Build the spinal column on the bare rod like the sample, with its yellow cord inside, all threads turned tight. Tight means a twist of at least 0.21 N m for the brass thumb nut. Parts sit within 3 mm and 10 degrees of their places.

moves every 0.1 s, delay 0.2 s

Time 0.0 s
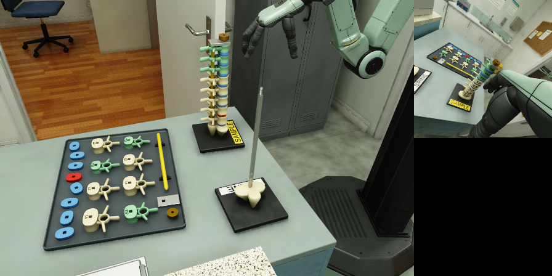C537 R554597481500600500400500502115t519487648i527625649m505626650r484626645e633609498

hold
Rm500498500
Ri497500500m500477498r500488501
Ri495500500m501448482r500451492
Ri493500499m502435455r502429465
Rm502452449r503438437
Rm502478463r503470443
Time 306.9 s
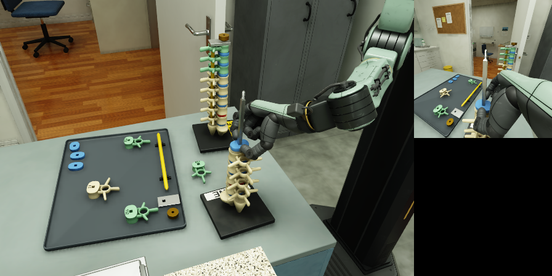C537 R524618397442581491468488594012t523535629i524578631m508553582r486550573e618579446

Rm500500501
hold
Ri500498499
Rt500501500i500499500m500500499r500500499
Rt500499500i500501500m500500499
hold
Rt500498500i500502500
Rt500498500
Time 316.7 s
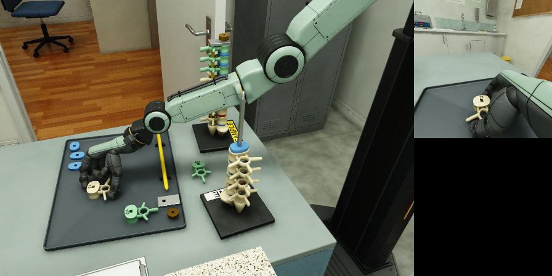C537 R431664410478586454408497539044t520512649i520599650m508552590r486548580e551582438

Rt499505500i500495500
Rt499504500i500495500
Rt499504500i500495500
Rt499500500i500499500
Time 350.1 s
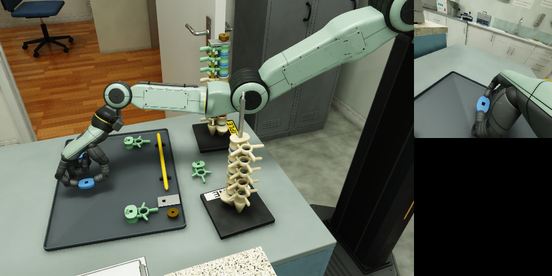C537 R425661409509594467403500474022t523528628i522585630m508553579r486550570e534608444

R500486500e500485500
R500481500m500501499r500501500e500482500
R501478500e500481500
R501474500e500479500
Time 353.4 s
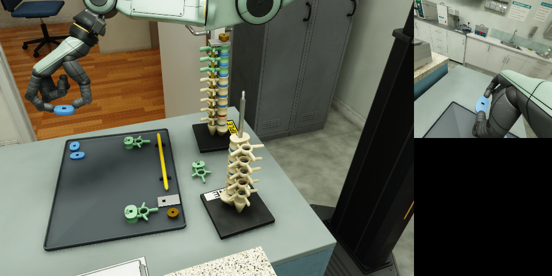C537 R425601409509594467403500474021t521528629i523584630m508553581r486550572e534548444

R524495498500499500500
R531494498
R534492498499499499500
R537492498499498499500t501503499i501497499
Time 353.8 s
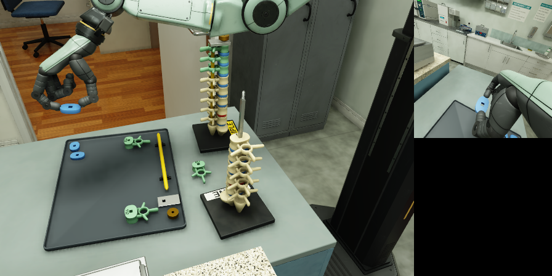C537 R430600409508594468403500474021t521528629i523584631m508553581r486550572e539555444

R540492498500498499500i501496499
R544491498500498499500t501504499m500500499r500501499
R547489498500498499500i500496499m500500498r500501498
R550488498500498499500m500500497
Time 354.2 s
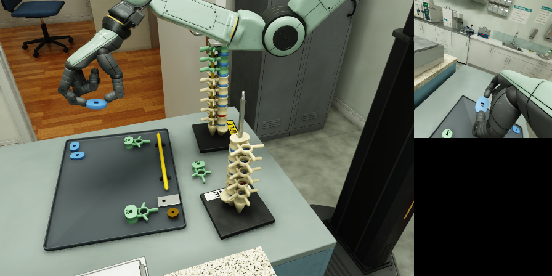C537 R446596408509594467404499473021t522528629i523584630m508553581r486550572e552569444

R551488499r500500498
R551489499500498498500
R550488499500497498500
R550488499
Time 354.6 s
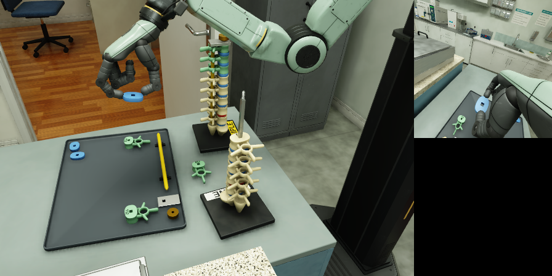C537 R471590407509594468404499471021t522528629i523583630m508553578r486551570e570581444

R550488498499498498500
R551488497499498498500
R551488497500498499500
R550488495500498499500
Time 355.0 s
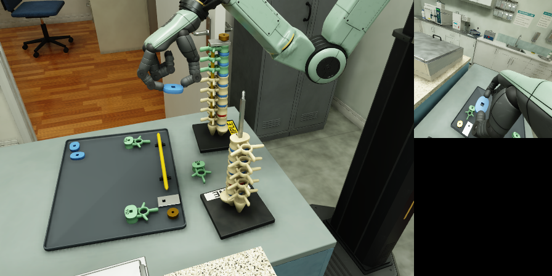C537 R490586407510594468405499469021t522528629i523583630m508553578r486550570e580586444

R547489493500498498500
R543491493500498498500
R533494494500498499500
R521497495500498499500
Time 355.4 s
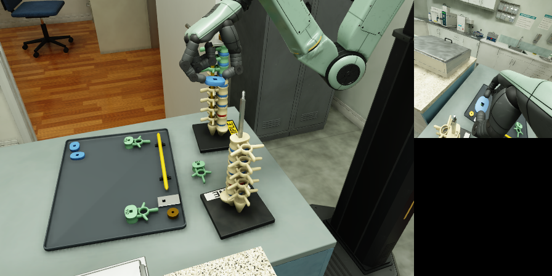C537 R515580404511594468406499467021t522528629i523583630m508553578r486550570e595591444

R510499497
Rt500504498
Rt500503499i500498500m500500501r500500501
Rm500500502r500500502
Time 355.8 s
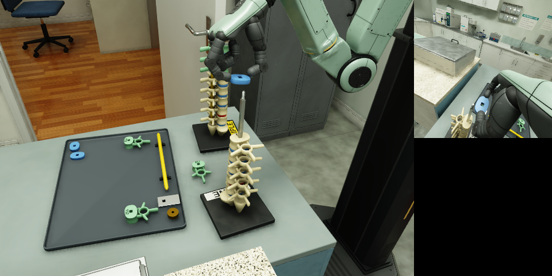C537 R523579403511594468406500465021t522528629i523583630m508553578r486550570e598592444

Rm500500503
Rr500499502e503497501
Re508493501
R500501500e512490502
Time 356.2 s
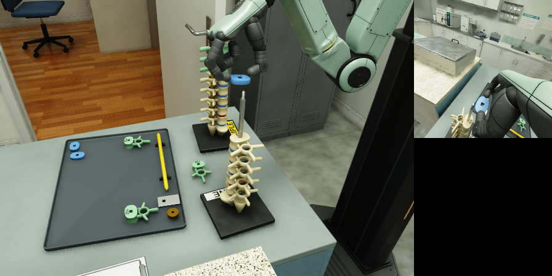C537 R523579403512594468406500465021t522528629i522584631m508553580r486550571e598592444

Re514488502
Re514486502
R500499500e513487502
Re510490501
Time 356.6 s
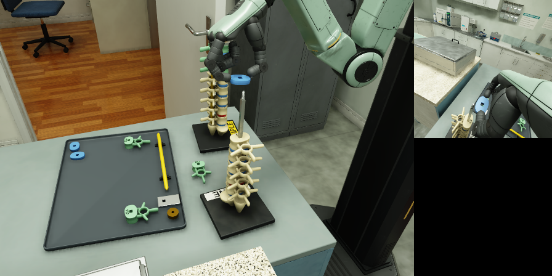C537 R523579403512594468406500465021t522528629i522584631m508553581r486549572e602587445

hold
hold
hold
hold
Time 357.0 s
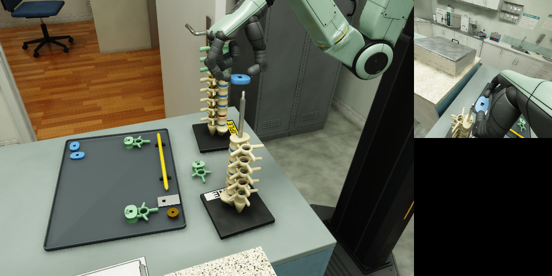C537 R523579403512594468406500465021t522528629i522584631m508553581r486549572e606583445

R502500494501498497500
R503501488502497494500
R503502487503496494500
R502502489502497495500
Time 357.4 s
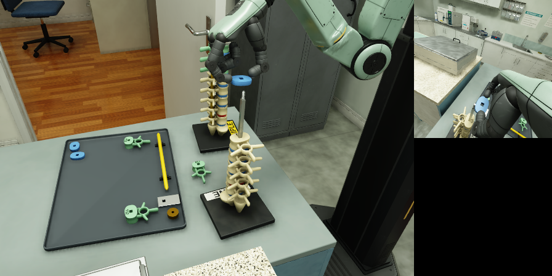C537 R524579400517594470407505463021t522528629i522584631m508553581r486549572e603583444

R501504494501498497500
R501507499
R501510501
R501511501
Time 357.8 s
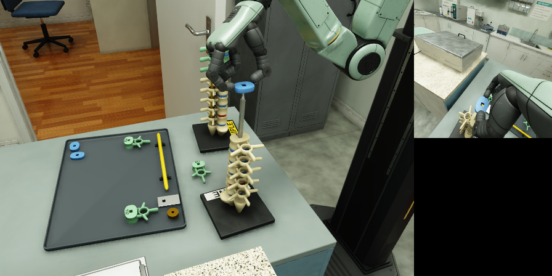C537 R524581397523594473409510460021t522528629i522584631m508553581r486549572e600582443

R500514500
R499517500
R500522500
R500526500
